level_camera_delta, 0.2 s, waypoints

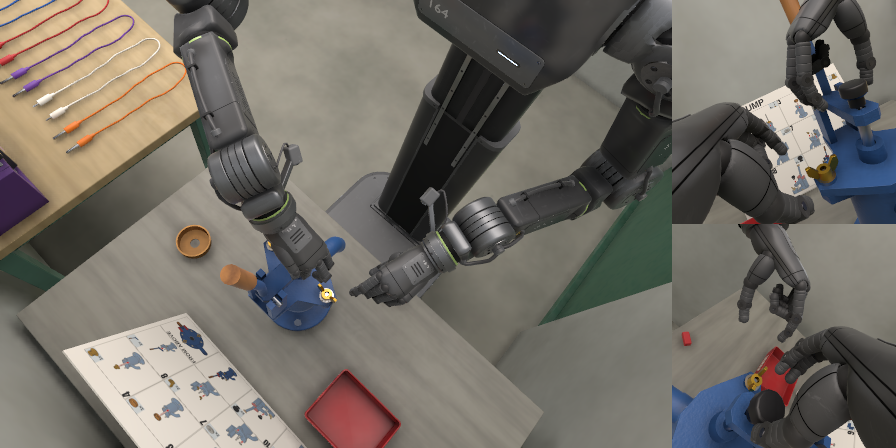R 15 659 213, 0 100 0, 75 0 -67, 47, tips 13 8 105, 20 68 105, 5 67 106, -8 34 56, -18 33 49. L 112 689 187, -51 86 0, 64 37 67, 29, tips 12 -11 104, 12 -68 105, 5 -37 62, -8 -34 56, -18 -33 50. Base. Camera 962, 9 92 38, 100 -9 0

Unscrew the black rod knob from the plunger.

R507499480499505500488t499505500i500500500m499500500r500500500l500500500 L500500500501501500501t500500500i500500500m500500500r500500500l500500500 B500500500
